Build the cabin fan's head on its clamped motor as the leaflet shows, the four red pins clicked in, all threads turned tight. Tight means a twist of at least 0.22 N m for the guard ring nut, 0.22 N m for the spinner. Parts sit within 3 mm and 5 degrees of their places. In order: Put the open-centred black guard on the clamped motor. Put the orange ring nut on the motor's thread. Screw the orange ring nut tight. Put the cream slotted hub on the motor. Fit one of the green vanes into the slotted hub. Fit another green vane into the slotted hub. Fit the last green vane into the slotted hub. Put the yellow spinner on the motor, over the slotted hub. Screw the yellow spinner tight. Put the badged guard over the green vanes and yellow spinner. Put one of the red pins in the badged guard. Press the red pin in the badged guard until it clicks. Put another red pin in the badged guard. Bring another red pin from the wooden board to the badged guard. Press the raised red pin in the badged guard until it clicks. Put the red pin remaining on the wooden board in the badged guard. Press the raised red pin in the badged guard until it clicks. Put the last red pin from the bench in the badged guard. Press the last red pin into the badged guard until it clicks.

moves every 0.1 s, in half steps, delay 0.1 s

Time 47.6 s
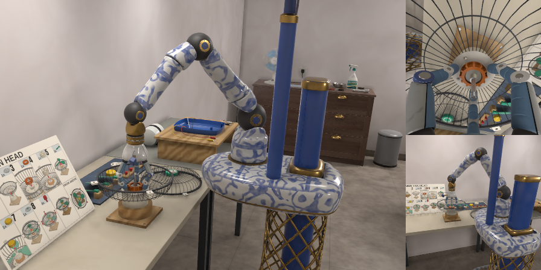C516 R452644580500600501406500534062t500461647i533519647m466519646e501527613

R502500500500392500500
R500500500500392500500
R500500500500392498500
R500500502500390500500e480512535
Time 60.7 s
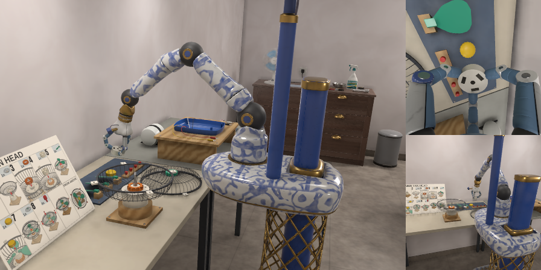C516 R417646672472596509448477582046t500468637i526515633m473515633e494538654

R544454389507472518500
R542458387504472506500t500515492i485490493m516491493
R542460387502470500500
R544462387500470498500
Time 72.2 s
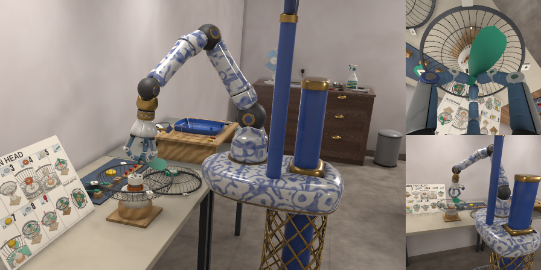C516 R457625581494600497494497400016t500483631i513508632m487508632e507521635

R504526496
R502512500500500500500
R500506500
hold
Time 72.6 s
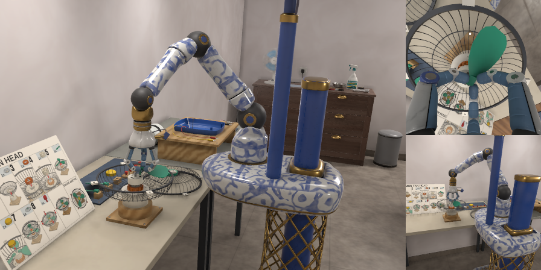C516 R458632579501600500503500400016t500483631i513508632m487508632e500527634

hold
hold
R498504502498500494500i490496493m510496493
R498510502497500488500
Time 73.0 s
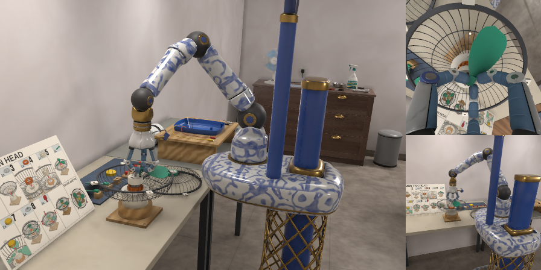C516 R458632579501600500503500400016t500483631i513508632m487508632e500527634

R498518502497502490500
R500520500
R502518500
R500516500t500505497i501496500m501497499
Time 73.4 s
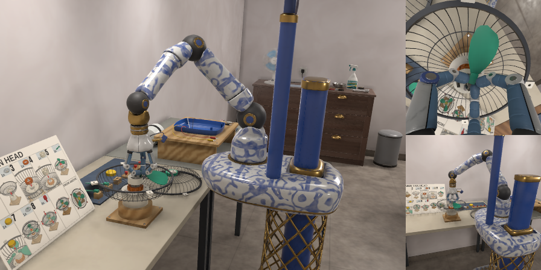C516 R457636579506600498502498400011t500483632i507510629m492508629e496530635

R500512500i502495501m500497501
R502512500t500506497i501494500
Rt500507496i500493499m501496501
Rt500508496
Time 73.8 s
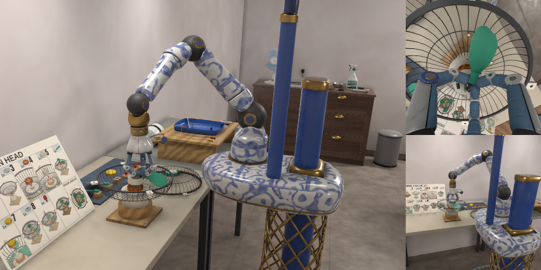C516 R457637579506600498502498400010t500483631i507509629m492508628e495530635

Ri499492498
Rm500496502
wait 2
R500506500500500496500t500508495i500491498m499496502
R500502500499500492500
R498500500499500484500
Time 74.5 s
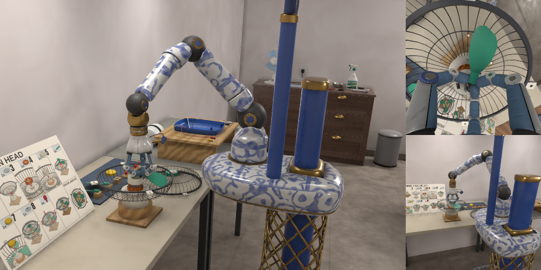C516 R457636579508600498502498400010t500483631i507509629m492507628e495531635

R498500500498500478500
R496500500498498474500t500509494i500490497m499498502
R496500500498498472500
R496502500500500472500
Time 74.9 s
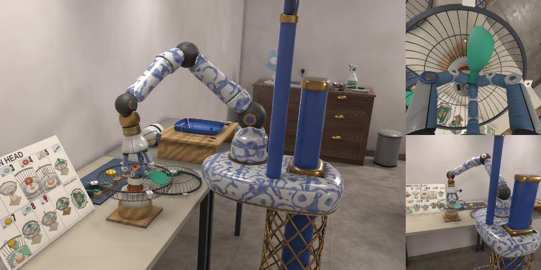C516 R457636579524597497502496400010t500483631i508509630m491505630e490537636

R498502500500500474500
R498502500499500482500i499489496
R500500500499500488500
hold
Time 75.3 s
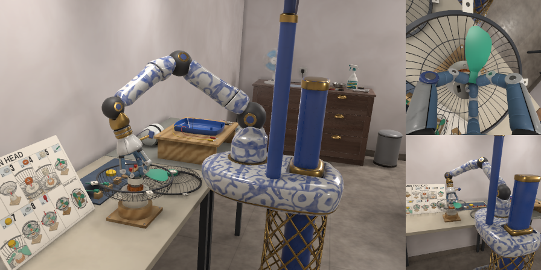C516 R457636579539592496502495400010t500483631i509508630m491505630e484545636

hold
hold
hold
hold
hold
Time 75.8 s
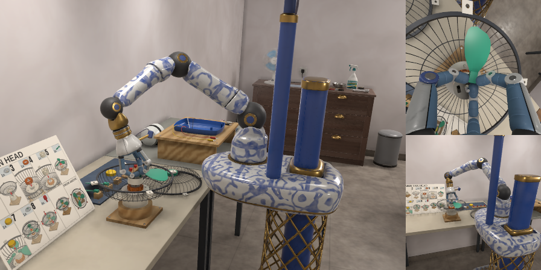C516 R457636579540592496501496400010t500483631i509508630m491505630e483546635

hold
Rm499500501
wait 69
Rt500509493i500489496m499498500
hold
hold
hold
hold
hold
hold
hold
hold
hold
hold
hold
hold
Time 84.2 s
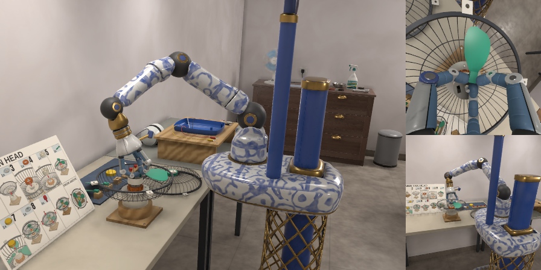C516 R457636579540592496501496400011t500483631i509508630m491505631e483546635

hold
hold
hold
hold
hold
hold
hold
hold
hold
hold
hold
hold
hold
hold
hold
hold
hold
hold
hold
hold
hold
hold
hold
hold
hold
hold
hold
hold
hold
Rm499500500
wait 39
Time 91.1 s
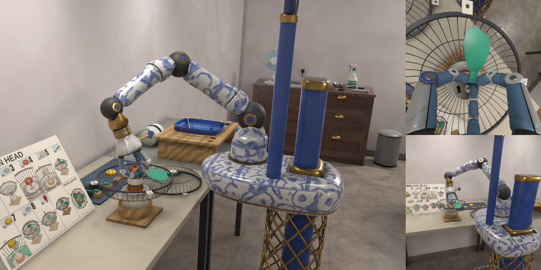C516 R457636579540592496501496400011t500483631i510508630m491506631e483546635

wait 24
R500502498
R498504498
R498506498
R498508498
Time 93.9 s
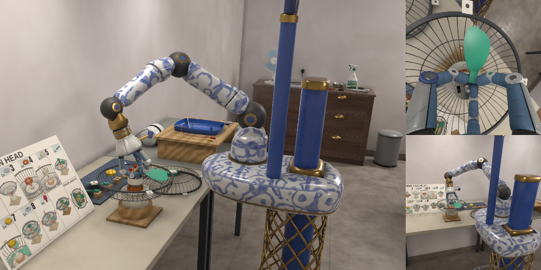C516 R457636579540591496501496400011t500483631i510508630m491506631e483546635

hold
hold
hold
hold
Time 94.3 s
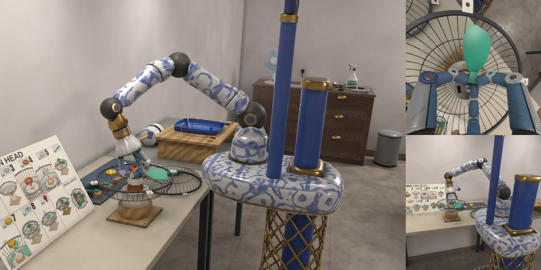C516 R456636579540592496501495400011t500483630i510508630m492506630e483546635

hold
hold
R500504500501500508500
R500502500499500518500m498498502
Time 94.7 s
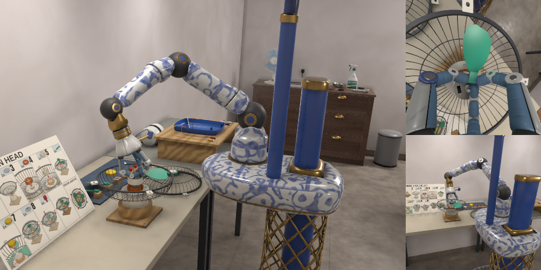C516 R456636579540592496501495400011t500483630i510508630m492506630e483546635

R500502500500500524500
R500502500500500524500t500506496i499494498m498499501
R500500500501500516500t500502499i500498499m500500499
R498498500501498508500t500499500i500501500
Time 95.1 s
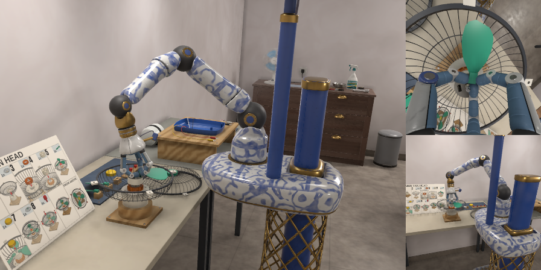C516 R456637579526597496502496400011t500483630i510508630m491506631e488539636

R498498500500500506500t500498500i501501500m499501499
R500496500501498508500t500498500i502501500m498501499
R504496500501492512500t500497500i503501500m497501500
R506496502501484518500t500495500i506503500m492504500e520480503
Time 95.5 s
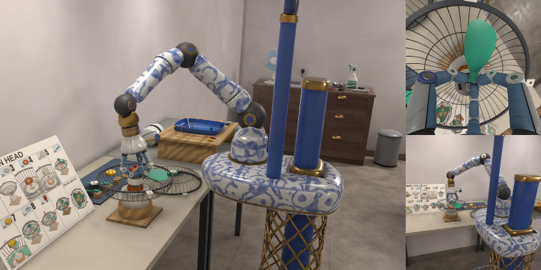C516 R456637579520598497503496400014t500481631i511509630m491507630e490537636

R508496501501480520500t500495501i507503501m490505501
R508496501501480520500t500498502i507502502m491504502
R508498499501484518500
R506498500501488512500t500500501
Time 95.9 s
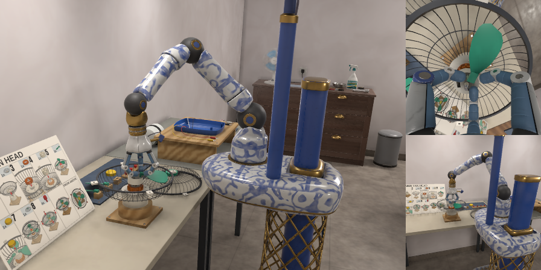C516 R457636579506600500516499401028t500476632i518511631m482511631e495532636

R502498502500494506500
hold
R500500500
hold
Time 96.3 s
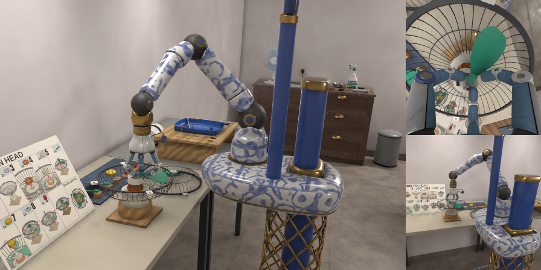C516 R457636579500600500521500402031t500476633i520512632m480512632e497529635

R500498500
R500486500
R498474500500496500500t500504500i498499500m502499500
R494478500500486500500t500506500i496498500m504498500
R490490503500478500500
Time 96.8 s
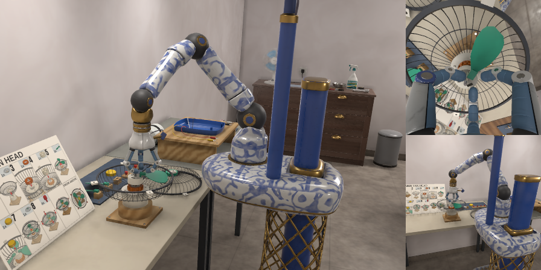C516 R457632579500600500524500403029t500478633i519511632m480511632e498528635

R488498501500470500500t500499500i499500500m501500500
R486500501500466500500t500501498i497498498m503498498
R486500501500464500500t500501500i499499500m501499500
R486500501500466500500t500502499i497498499m503498499
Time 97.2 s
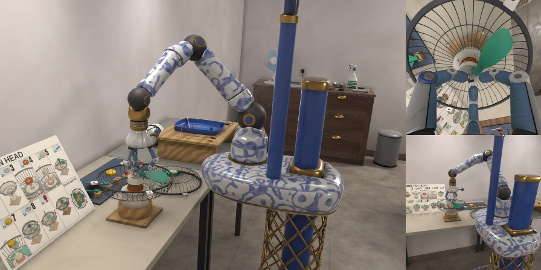C516 R454632580500600500545500411022t500481632i516510631m484510631e497530637

R486500503500468500500t500504498i494496497m506496497
R488502503500472500500t500500501i500500501m500500501
R494510500500482500500t500502500i498499500m502499500
R498516500500492500500t500498502i503502503m497502503
